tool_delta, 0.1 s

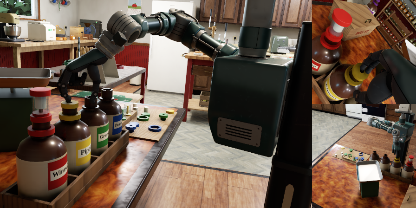R -192 196 754, -4 100 -2, -98 -5 -21, 45, tips 15 16 124, 24 76 124, 6 76 124, -10 40 66, -21 39 60. Base. Camera 1202, 2 25 97, 100 -7 0

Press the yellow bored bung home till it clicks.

R500496520506499500504t500500500i500504502m501504503r500500500l500500500 B500500500
